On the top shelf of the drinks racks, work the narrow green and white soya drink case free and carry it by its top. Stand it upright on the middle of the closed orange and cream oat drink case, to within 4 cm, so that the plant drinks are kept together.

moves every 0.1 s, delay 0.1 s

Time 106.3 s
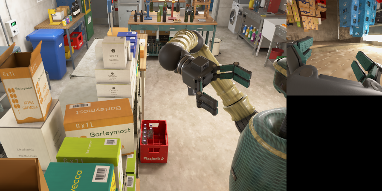C532 R559573372559510420578466552112e564593529

hold
R498501500501499502500
R493503501502498504500
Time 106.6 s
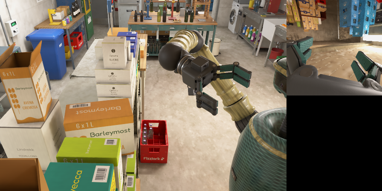C532 R559573372559511420578466552112e564593529

R487505502503496507500
R479507504504494511500
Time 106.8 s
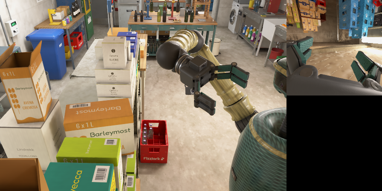C532 R557574373560515421578468553112e564592528

R474509505506493514500
R472510506507492516500
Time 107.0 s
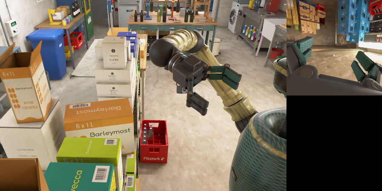C532 R552576374562523425578474556112e563591525

R473510506506492516500
R473510505506492516500
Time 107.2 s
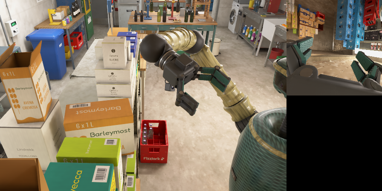C532 R545578375563534430578480560112e563590520

R472510506507492516500e492497475
R472510506507492516500
